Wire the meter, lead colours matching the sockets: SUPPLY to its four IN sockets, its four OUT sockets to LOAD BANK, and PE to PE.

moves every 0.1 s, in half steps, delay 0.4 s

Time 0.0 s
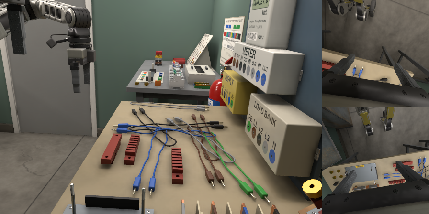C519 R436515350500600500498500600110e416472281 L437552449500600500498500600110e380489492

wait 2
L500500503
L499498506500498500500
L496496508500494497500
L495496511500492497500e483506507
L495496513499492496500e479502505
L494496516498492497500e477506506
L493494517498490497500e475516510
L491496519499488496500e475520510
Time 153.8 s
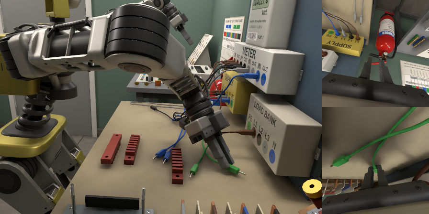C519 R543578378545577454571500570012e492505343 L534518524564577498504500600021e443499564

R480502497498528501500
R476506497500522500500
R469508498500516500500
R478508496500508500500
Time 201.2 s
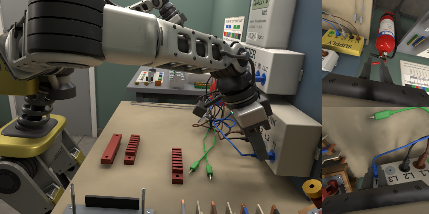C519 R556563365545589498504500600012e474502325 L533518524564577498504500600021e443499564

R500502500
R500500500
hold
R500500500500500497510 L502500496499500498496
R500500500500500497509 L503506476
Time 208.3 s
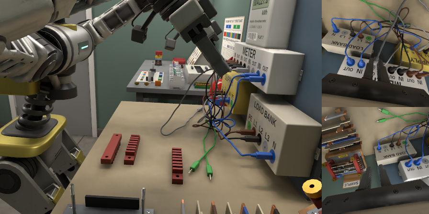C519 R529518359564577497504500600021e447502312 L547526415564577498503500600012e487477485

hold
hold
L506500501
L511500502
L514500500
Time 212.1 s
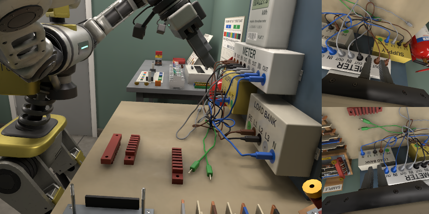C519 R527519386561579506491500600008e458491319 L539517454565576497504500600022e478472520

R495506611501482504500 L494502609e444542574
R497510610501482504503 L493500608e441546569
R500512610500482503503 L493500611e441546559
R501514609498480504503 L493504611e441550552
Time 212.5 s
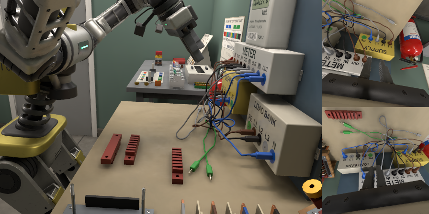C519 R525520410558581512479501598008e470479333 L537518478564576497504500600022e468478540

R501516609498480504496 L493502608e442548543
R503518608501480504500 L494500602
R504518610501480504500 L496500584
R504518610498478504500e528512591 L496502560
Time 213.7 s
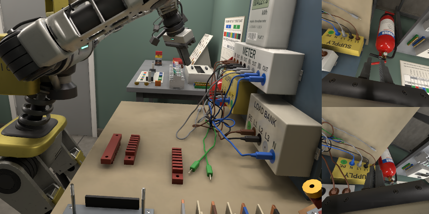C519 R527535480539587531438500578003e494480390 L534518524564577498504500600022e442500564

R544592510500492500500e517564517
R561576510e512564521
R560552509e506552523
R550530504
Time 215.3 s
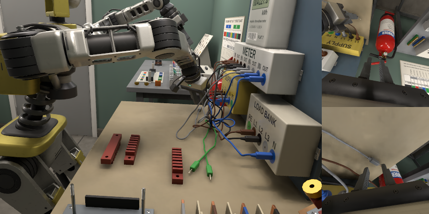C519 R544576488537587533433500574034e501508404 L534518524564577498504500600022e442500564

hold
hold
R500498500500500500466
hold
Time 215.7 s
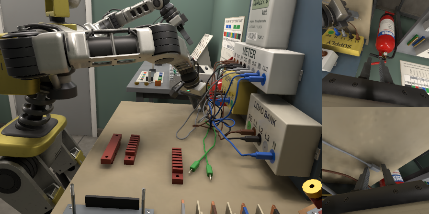C519 R544581489537587533433500574034e501511405 L534518524564577498504500600022e442500564

hold
hold
hold
hold
hold
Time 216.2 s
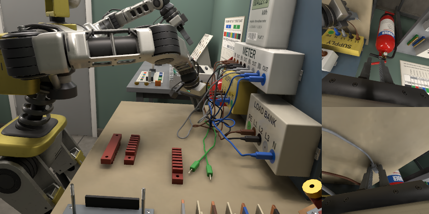C519 R544581489537587533433500574012e501511405 L534518524564577498504500600022e442500564

hold
R474490494500502500500
R448476488500504500500e500456486
R434452483500508500500e493432480
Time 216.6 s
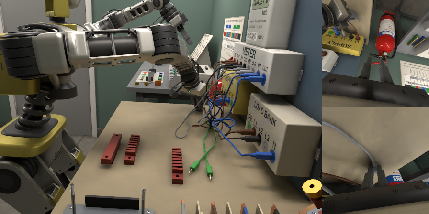C519 R544581489537587533433500574012e501511405 L534518524564577498504500600022e442500564

R433432479500510500500
R444412473498512501500
R460402472498514501500
R468398472500516500500e479432471
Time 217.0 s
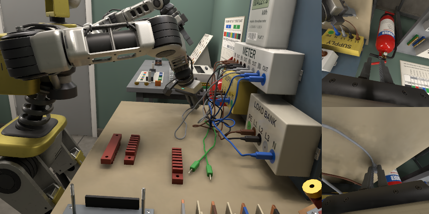C519 R537577487538586533435500576012e501507403 L534518524564577498504500600022e442500564

R468398469500514500500e475434469
R470402458498514501500e474438460
R474412442500514503500e475446447
R480426423501516502500
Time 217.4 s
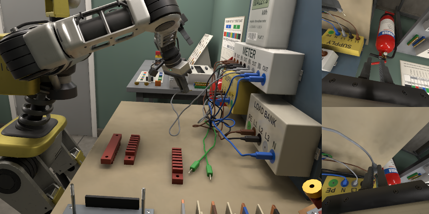C519 R526558481542586529443500582012e498491397 L534518524564577498504500600022e442500564

R487444406500520500500
R495462396498522501500
R500478390498522501500e475484412
R503486387498520501500e470490409
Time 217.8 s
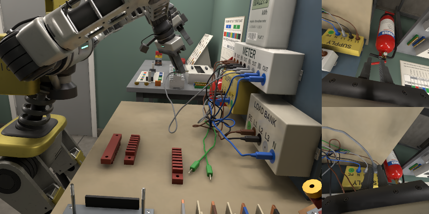C519 R519537471544586525451500587012e493478388 L534518524564577498504500600022e442500564

R505490386498520501500e469500407
R505490386500518500500e466508407
R503490387500518500500e461514407
R503490387498518501500e456520414 L500500500
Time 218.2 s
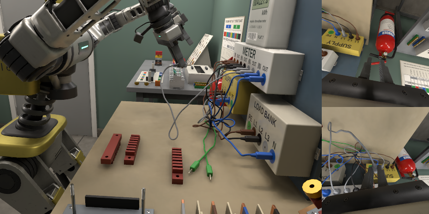C519 R518530448548586517466500594012e487472370 L534518524564577498504500600022e442500564

R506494388498520501500e454526418
R512500389500522500500e454530425
R517510390500524500500
R529528399498518501500
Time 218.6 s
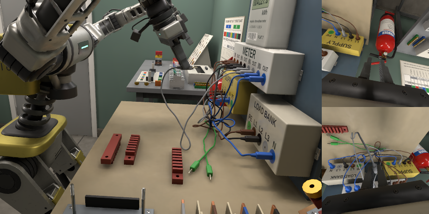C519 R519528426549586512477500597012e480473349 L534518524564577498504500600022e442500564

R541544409497510500500
R553558426499506498500
R559568438500506497500
R562574446499506498500e504532488
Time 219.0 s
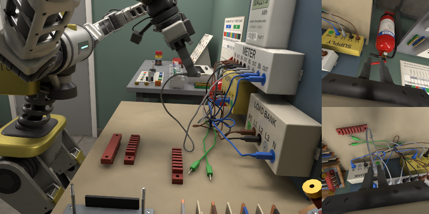C519 R522529399550586503495500600012e470480332 L534518524564577498504500600022e442500564

R563578450499506498500
R560580460500506497500
R555582471499504496500
R551562486
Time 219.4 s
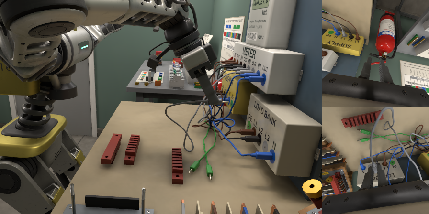C519 R534542383551586500500500600012e467492323 L534518524564577498504500600022e442500564

R542538497500500497500
R526516501
hold
hold
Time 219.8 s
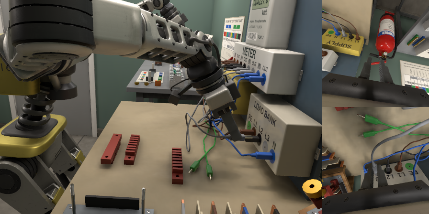C519 R546560375552585497504501600012e470499323 L534518524564577498504500600022e442500564

hold
R501500502
hold
R501500502
R506500501501500502500
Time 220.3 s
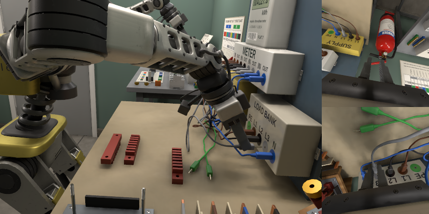C519 R551563375553585498503500600012e474500325 L534518524564577498504500600022e442500564

R510500500
R514500500
R519500499e511492512
R526500499
R532500500
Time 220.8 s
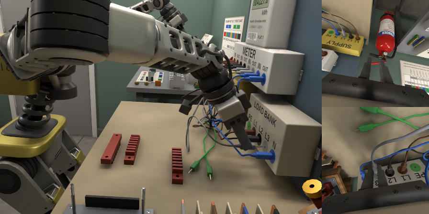C519 R552563375552585498504500600012e474500325 L534518524564577498504500600022e442500564

R539500499
R536500499
R532500500
hold
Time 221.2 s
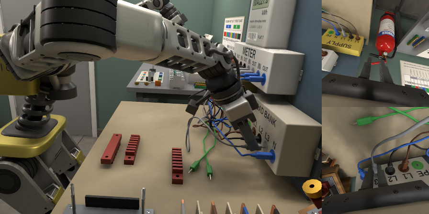C519 R556563375551586498504500600012e476499327 L534518524564577498504500600022e442500564

hold
R513500501 L506504501
R500500500
R498500501
hold
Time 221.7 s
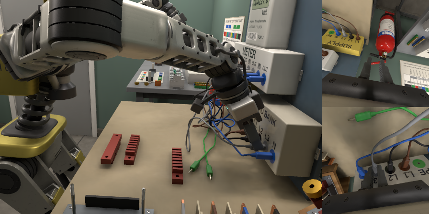C519 R558563375550587498504500600012e478499329 L533518524565576498504500600022e442500564

hold
R500500503500500500510
R500500503500500500509
hold
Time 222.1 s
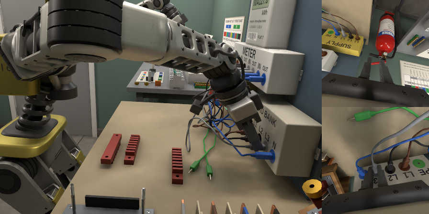C519 R558563375551586498504500600012e478500328 L534518524564577498503500600022e442500564

hold
R496498498 L502500499
R484484499
R468468500 L500500500
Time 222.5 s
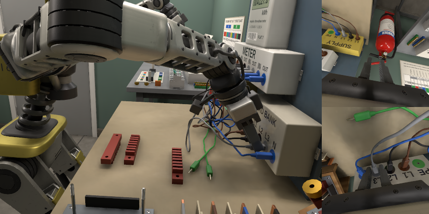C519 R557563375551586498504500600021e478500328 L534518524564577498504500600022e442500564

R454456501500504503500
R446448504500510507500e476474490
R436442511501518512500e480468497
R430442515502524516495e486464505
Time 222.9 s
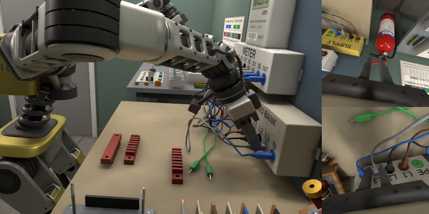C519 R556562375552586498504500600021e476499327 L534518524564577498504500600022e442500564

R437456515505536521500
R448472517506546525494
R455480522510550527500
R455480527512550528497
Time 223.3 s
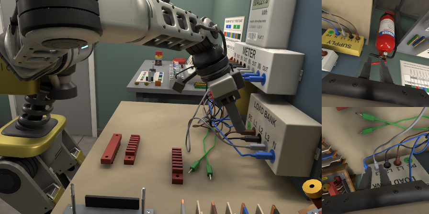C519 R544551376548588495511500599021e471495325 L534518524564577498504500600022e442500564

R454480528513548525500
R456482528515546521500e506480518
R466486524514538517500
R476490517511526512500
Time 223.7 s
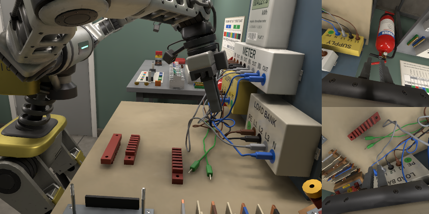C519 R532543380529595487541500591011e473488329 L534518524564577498504500600022e442500564

R489494508505514507500
R497498502501504502504
R500500500500500500504
hold
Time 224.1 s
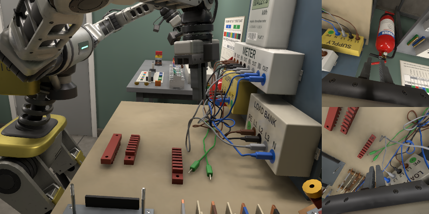C519 R523539386509599491569500572005e474484333 L534518524564577498504500600022e442500564

hold
hold
hold
R495518496491504491503
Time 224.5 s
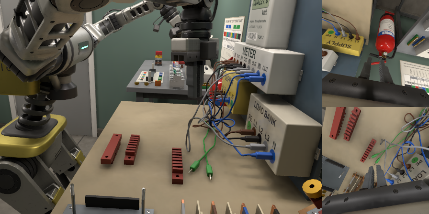C519 R521538387506600493573500568009e475484333 L534518524564577498504500600022e442500564

R490538493480512482503
R482554488470518475503
R481564487462520471495
R485570486464520474500
R492572489471520479500e545496556
R502576489475520486500e552514556
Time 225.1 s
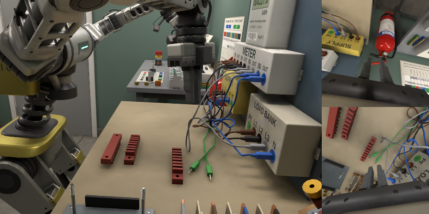C519 R520542386512598486576500565012e475484333 L534518524564577498504500600022e442500564

R507574490480522489500e556544544
R513560491488532494500e549550534
R519540492493546497500
R523524494497552500500
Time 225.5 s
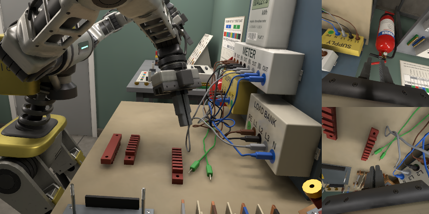C519 R517557383525587459585500553003e482482343 L534518524564577498503500600022e442500564

R522516497500552500500
R518510497502544499500
R512506499500530500500
R504502499500514500500
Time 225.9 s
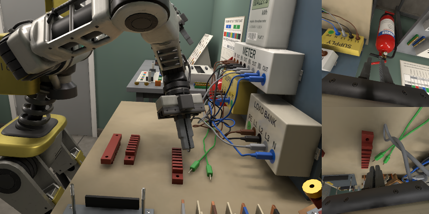C519 R520570381517581444595500530003e492491352 L534518524564577498504500600022e442500564

hold
hold
R502500499500500500500
hold
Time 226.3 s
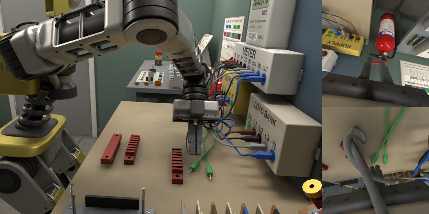C519 R524573380498581441600501498003e496495356 L534518524564577498504500600022e442500564

R500500500
R498500501500500500527
R500504503
R500508503
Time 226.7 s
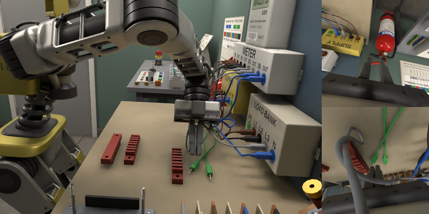C519 R524573380497581441600500496003e496496356 L534518524564577498504500600022e442500564

R501516502
R500520500
R500522500
R500520500
